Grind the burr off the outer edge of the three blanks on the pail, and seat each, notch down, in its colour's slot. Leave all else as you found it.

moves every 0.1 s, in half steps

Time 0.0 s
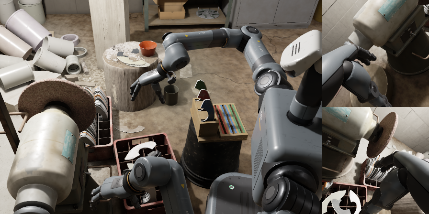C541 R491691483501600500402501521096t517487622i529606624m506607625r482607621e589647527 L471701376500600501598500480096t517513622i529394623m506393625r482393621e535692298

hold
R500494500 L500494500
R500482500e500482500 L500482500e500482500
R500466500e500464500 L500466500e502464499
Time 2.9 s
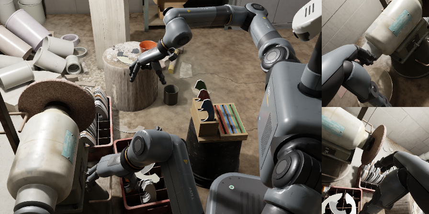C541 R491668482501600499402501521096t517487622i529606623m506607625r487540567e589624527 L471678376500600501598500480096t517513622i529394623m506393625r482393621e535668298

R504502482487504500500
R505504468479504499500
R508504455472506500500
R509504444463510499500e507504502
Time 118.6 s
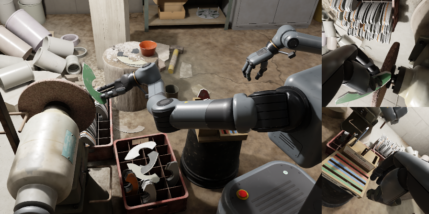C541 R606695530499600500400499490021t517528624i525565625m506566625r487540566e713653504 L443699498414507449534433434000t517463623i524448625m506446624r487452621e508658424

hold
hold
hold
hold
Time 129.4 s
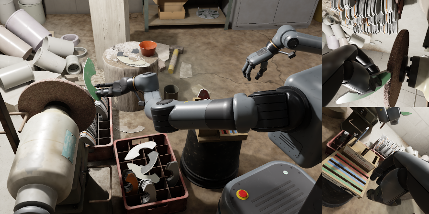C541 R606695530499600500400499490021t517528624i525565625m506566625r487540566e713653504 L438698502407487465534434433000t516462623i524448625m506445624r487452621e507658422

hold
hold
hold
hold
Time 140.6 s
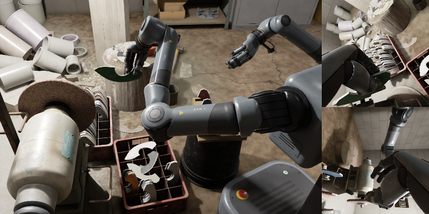C541 R573666514420560500482476405031t517523624i526570625m506571625r487540566e690669509 L478669501479594472535481409000t516462623i524448625m506445624r487452621e501651409

R460492485514478527500 L519480495512492467500
R455494485511480530500 L520480497512492467500
R452500484509480531500 L519480495511490466500
R452504484510482533500e454522493 L521480494511490466500
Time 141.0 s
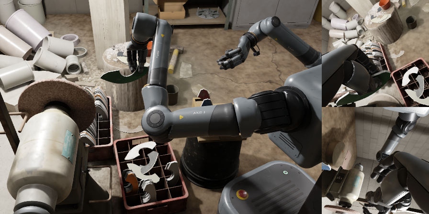C541 R562665511409541491502483402031t517523624i526570625m506571625r487540566e680675508 L483665500505598480537480409000t516462623i524448625m506445624r487452621e502653408

R450504486510484533500 L521480494512492467500
R450504486510484533500 L522482495512492467500
R449506484509482534500 L519484495512492467500
R449506484508484532500 L519484495511490466500
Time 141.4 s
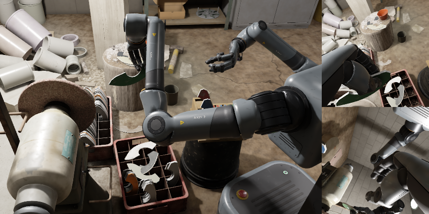C541 R553665508404522483516491402031t517523624i526570625m506571625r487540566e669679506 L488662500526596489537479409000t516462623i524448625m506445624r487452621e502656407

R456504486508486527500 L521484494511490466500e504512489
R464502490507488522500 L521482494512492467500
R481500495506494513500 L521482494514492466500
L522486495514494466500
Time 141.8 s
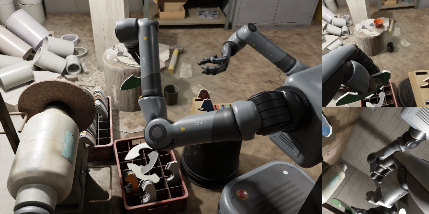C541 R545666505403507475525499403031t517523624i526570625m506571625r487540566e660680504 L494657499553585501537478410000t516462623i524448625m506445624r487452621e504659404

L523488497514496466500
L524488499514498466500
L524490499514500466500
L524492499515500468500
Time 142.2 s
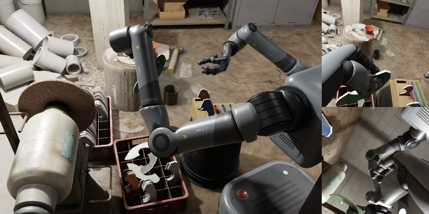C541 R545665505403507476524499403031t517523624i526570625m506571625r487540566e660680504 L500654499573568510532479408000t516462623i524448625m506445624r487452621e507666403

L526492500515502468500
L526494500517502466500
L526494500517502466500
L526494500517502466500
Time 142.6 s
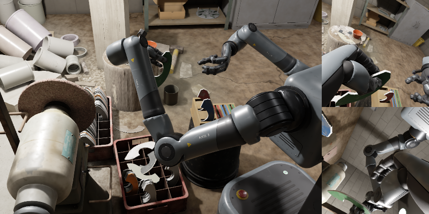C541 R545666505403507476524499403031t517523624i526570625m506571625r487540566e660680504 L505653499585550515527483405000t516462623i524448625m506446624r487452621e511673403

L526494500515502468500
L524494501515502468500
L527494502517502466500
L527496502517502466500
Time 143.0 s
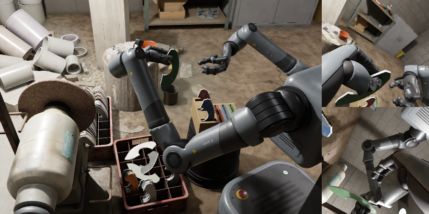C541 R545666505403507476524499403031t517523624i526570625m506571625r487540566e660680504 L511650499596522519521489403000t516462623i524448625m506446624r487452621e518681403

L523496500513502472500
L518496501510502477500
L511496501507500487500
hold
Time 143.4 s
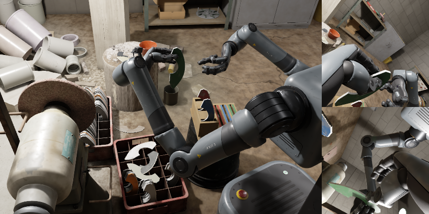C541 R545666505403507476524499403031t517523624i526570625m506571625r487540566e660680504 L515649499598507519519492402000t516462623i524448625m506446624r487452621e523686403

L500500500500500500500
hold
Lt507470486
hold
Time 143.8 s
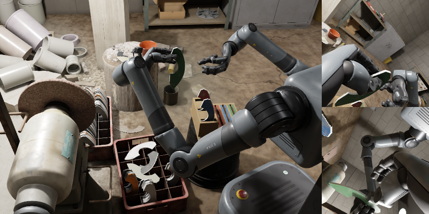C541 R545665505403507476524499403031t517523624i526570625m506571625r487540566e660680504 L515649499598507519519492402000t517462623i524448625m506446624r487452621e523686403

hold
R481504492
R460508485
R444510481500502500500
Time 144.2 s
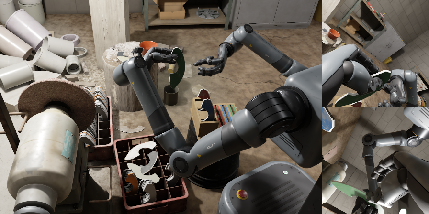C541 R541666504403507475525499403031t517523624i526570625m506571625r487540566e657680504 L515649499598507519519492402000t517462623i524448625m506446624r487452621e523686403

R438510480500504500500e459492499
R440510479
R445510482
R456506486
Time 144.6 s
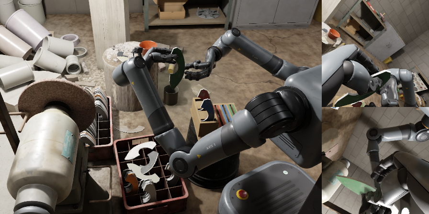C541 R528669500403507477523499403031t517523624i526570625m506571625r487540566e648678503 L515649499598507519519492402000t517462623i524448625m506446624r487452621e523687403

R467502490502502499500
R483500495
hold
R500500500
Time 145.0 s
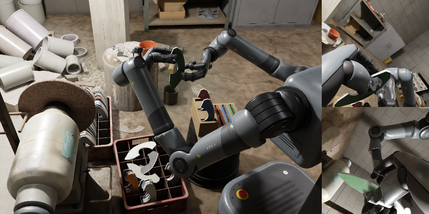C541 R524669499403507477523500403031t517523624i526570625m506571625r487540566e644677503 L515649499598507519519492402000t517462623i524448625m506446624r487452621e523687403

hold
hold
Rt500504500i500497500m500497500
Rt500506500i500495500m500495500
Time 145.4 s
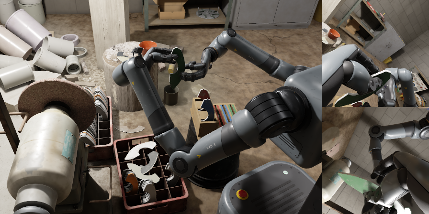C541 R524669499403508478522500403027t517525624i526569625m506569625r487540566e644677503 L515649499598507519519492402000t517462623i524448625m506446624r487452621e523687403

Ri500495500m500495500
Rt500505500i500495500m500495500
Rt500505500i500495500m500495500
Rt500505500i500495500m500495500
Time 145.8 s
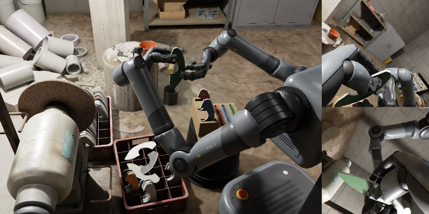C541 R524669499403508478522500403014t517532624i525562625m506562625r487540566e644677503 L515649499598507519519492402000t517462623i524448625m506446624r487452621e523687403

Rt500505500i499495500m500495500
Rt500505500i499494500m500495500
Rt500505500i499494500m500495500
Rt500506500i499494500m500495500
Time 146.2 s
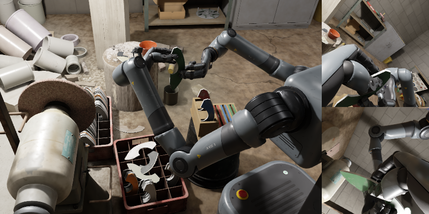C541 R524669499403508478522500403003t517537624i524556625m506556625r487540566e644677503 L515649499598507519519492402000t517462623i524448625m506447624r487452621e523687403

Rt500501500i500497500m500495500
Rt501508497i500495498m500497498
Rt503523491i499488495m500492495r500500498
Rt505535483i499483492m500487492r500500497
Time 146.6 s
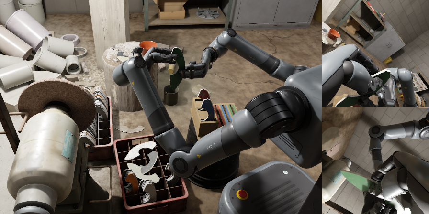C541 R524669499403508478522500403000t517539624i524555625m506554624r487540565e644677503 L515649499598507519519492402000t518462623i524448625m506447624r487452621e523687403

Rt505536481i498481491m500485491r500500497
Rt505535481i498480491m500484491r500500497 Lt505469485m500511493
Rr500500497 Lt503476490i499517492m500508495
Rr500500497 Lt501492498i500506498m500503499
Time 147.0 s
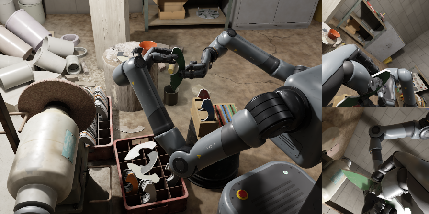C541 R524669499403507478522500403000t516540623i524554625m506554624r487540561e644677503 L515649499598507519519492402000t517463623i524447625m506447623r487452621e523687403

Ri498480490r500500497 Lt500501500i500499500m500499500
Lt500501500i500499500m500499500r500498500
Rr500501498 Lt500501500i500498500m500498500r500497500
Lt500501500i500498500m500498500r500497500
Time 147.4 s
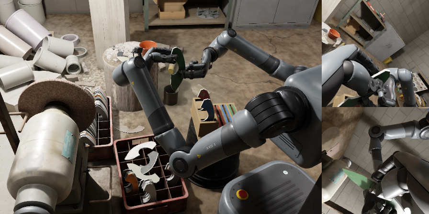C541 R524669499403507478522500403000t516540623i524554625m506554624r487541558e644677503 L514649499598507519519492402004t517465624i524445625m506445624r487449621e523687403

Lt500505500i501492500m500494500r499493500
Rr500501499 Lt500511499i501486499m500489500r499487500
Lt500509500i501489500m500489501r499489500
Lt500505500r499491500
